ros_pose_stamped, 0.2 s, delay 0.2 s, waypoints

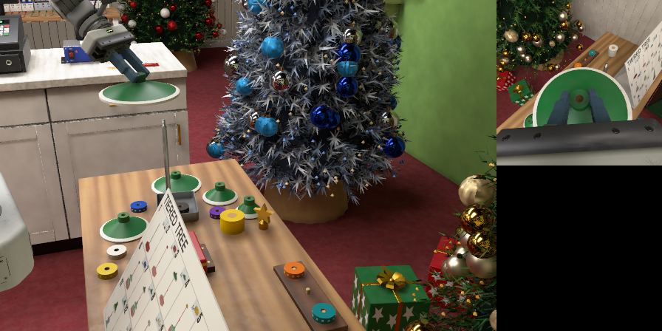R 473 146 1149, 40 -65 -65, -85 -52 0, 29. Camera 83 -911 1429, 49 77 -41, 84 -54 0
pose: {position: {x: 0.4729, y: 0.1459, z: 1.1486}, orientation: {x: 0.791, y: -0.445, z: 0.368, w: 0.204}}
gripper: {position: 0.0291}

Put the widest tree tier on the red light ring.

pose: {position: {x: 0.4709, y: 0.0479, z: 1.1599}, orientation: {x: 0.787, y: -0.451, z: 0.369, w: 0.206}}
gripper: {position: 0.0005}
